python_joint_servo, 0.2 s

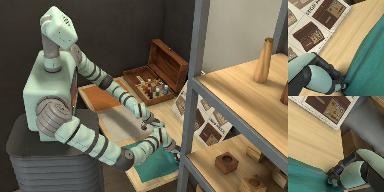R joints 54 18 -66 66 38 -74 97, 558 -52 16, 0 0 -100, 99 -12 0, 0, tips 13 35 104, 18 42 105, 4 34 102. L joints 31 30 -51 96 31 -89 97, 474 142 18, 0 0 -100, -98 -19 0, 0, tips 14 -32 105, 19 -43 106, 4 -36 103. Torso joints 298. Base. Camera 313 -1149 1218, 5 81 -59, 100 -6 0
right.servo_j([0.935, 0.316, -1.147, 1.154, 0.657, -1.298, 1.696])
right.gripper.move(0.000)
right.move_thumb(0.013, 0.035, 0.104)
right.move_index(0.018, 0.042, 0.105)
right.move_middle(0.004, 0.034, 0.102)
left.servo_j([0.540, 0.530, -0.890, 1.675, 0.537, -1.553, 1.699])
left.gripper.move(0.000)
left.move_thumb(0.014, -0.032, 0.105)
left.move_index(0.019, -0.043, 0.106)
left.move_middle(0.004, -0.036, 0.103)
torso.move(0.298)
base.move(0.000, 0.000, 0.000)

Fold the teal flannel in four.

right.servo_j([0.931, 0.341, -1.126, 1.226, 0.680, -1.361, 1.710])
right.move_thumb(0.016, 0.062, 0.090)
right.move_index(0.015, 0.022, 0.095)
right.move_middle(0.004, 0.031, 0.100)
left.servo_j([0.532, 0.538, -0.870, 1.730, 0.565, -1.606, 1.700])
left.move_thumb(0.016, -0.061, 0.091)
left.move_index(0.015, -0.021, 0.095)
left.move_middle(0.004, -0.032, 0.100)
